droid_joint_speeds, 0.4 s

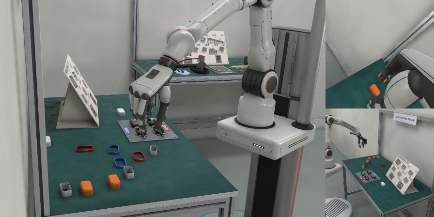R joints 5 5 114 -3 29 -15, 636 -27 1013, -1 -1 -100, 100 -2 -1, 21, tips 22 37 176, 21 97 178, 9 62 105, -14 57 94, -30 55 84. Torso joints 497. Base. Camera 1451 838 1459, -67 -67 -31, -72 70 4

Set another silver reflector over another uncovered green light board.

[0.00, 0.00, 0.00, 0.00, 0.00, 0.01, 0.85, 0.000, 0.000, 0.000, 0.000, 0.000, 0.000, 0.000, 0.000, 0.000, 0.000, 0.000, 0.000, 0.000, 0.000, 0.000, -0.086, 0.000, 0.000, 0.000]
